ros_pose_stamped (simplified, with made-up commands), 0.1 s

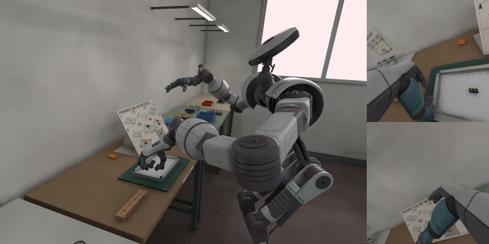R 608 -338 1166, 49 76 -43, 82 -57 -9, 119, tips 21 -14 152, 30 130 154, 6 130 155. L 689 208 863, 5 0 -100, -98 -21 -5, 13, tips 27 -33 138, 26 -80 135, 8 -54 93. Camera 549 1076 1385, 0 -95 -30, -100 -1 4
right_pose: {position: {x: 0.6081, y: -0.3384, z: 1.1664}, orientation: {x: -0.760, y: -0.370, z: -0.456, w: 0.279}}
right_gripper: {position: 0.1190}
right_thumb: {thumb_x: 0.0213, thumb_y: -0.0135, thumb_z: 0.1519}
right_index: {index_x: 0.0299, index_y: 0.1296, index_z: 0.1536}
right_middle: {middle_x: 0.0057, middle_y: 0.1302, middle_z: 0.1545}
left_pose: {position: {x: 0.6894, y: 0.2081, z: 0.8627}, orientation: {x: -0.777, y: 0.629, z: -0.020, w: 0.014}}
left_gripper: {position: 0.0132}
left_thumb: {thumb_x: 0.0272, thumb_y: -0.0333, thumb_z: 0.1377}
left_index: {index_x: 0.0259, index_y: -0.0798, index_z: 0.1355}
left_middle: {middle_x: 0.0081, middle_y: -0.0541, middle_z: 0.0927}

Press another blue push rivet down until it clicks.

right_pose: {position: {x: 0.6092, y: -0.3383, z: 1.1653}, orientation: {x: -0.760, y: -0.370, z: -0.456, w: 0.280}}
left_pose: {position: {x: 0.7351, y: 0.1929, z: 0.8646}, orientation: {x: -0.777, y: 0.628, z: -0.043, w: 0.032}}
left_gripper: {position: 0.0093}
left_thumb: {thumb_x: 0.0243, thumb_y: -0.0368, thumb_z: 0.1343}
left_index: {index_x: 0.0259, index_y: -0.0796, index_z: 0.1354}
left_middle: {middle_x: 0.0081, middle_y: -0.0544, middle_z: 0.0926}
